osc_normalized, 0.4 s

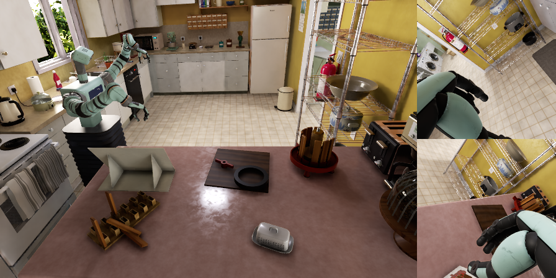R 603 -455 324, 1 1 -100, 91 41 1, 21, tips 13 23 104, 20 56 105, 5 56 105. L 357 349 456, 0 0 -100, -96 -29 0, 39, tips 13 -4 105, 13 -75 105, 5 -36 62. Base. Camera 1151 -1619 879, -13 86 -50, 99 12 -5

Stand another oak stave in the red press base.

[0.009, 0.014, -0.001, -0.003, 0.002, 0.000, 0.48, 0.000, 0.000, 0.000, 0.000, 0.000, 0.000, 0.000, 0.000, 0.000, 0.011, 0.014, -0.007, 0.000, 0.000, 0.000, 0.04, 0.000, 0.000, 0.000, 0.000, 0.000, 0.000, 0.000, 0.000, 0.000, 0.022, -0.652, 0.004]
